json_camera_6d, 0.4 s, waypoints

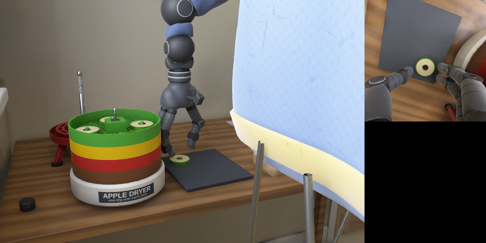R -7 64 970, 0 96 28, -79 18 -59, 57, tips 0 -40 177, 15 39 178, -15 39 178. Base. Camera 400, 0 -96 -28
{"arm": {"position": [-0.007, 0.064, 0.970], "rotation": [0.618, 0.221, -0.755, -0.786, 0.177, -0.592], "gripper": 0.057, "thumb": [0.000, -0.040, 0.177], "index": [0.015, 0.039, 0.178], "middle": [-0.015, 0.039, 0.178]}, "base": [0.000, 0.000, 0.000]}

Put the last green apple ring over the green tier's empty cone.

{"arm": {"position": [-0.002, 0.088, 0.983], "rotation": [0.572, 0.231, -0.787, -0.821, 0.162, -0.548], "gripper": 0.060, "thumb": [0.000, -0.042, 0.177], "index": [0.015, 0.041, 0.178], "middle": [-0.015, 0.041, 0.179]}, "base": [0.000, 0.000, 0.000]}
